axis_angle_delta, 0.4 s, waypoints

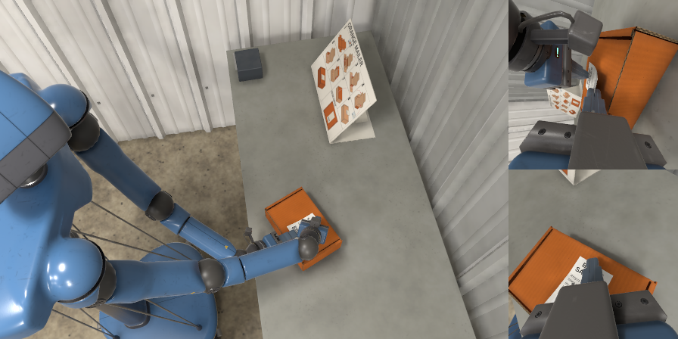R 716 -34 879, 40 59 -70, 83 -55 0, 0. L 616 -60 878, 91 27 -30, -29 -9 -95, 0. Base. Camera 439 -582 2404, 6 47 -88, 97 -25 -6

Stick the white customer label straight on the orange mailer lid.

right position: -0.1 0.0 -0.6; rotation: -0.62 0.79 0.03 0.5
left position: -0.5 -0.2 0.3; gripper: 0.7
base: 0.0 0.0 0.0
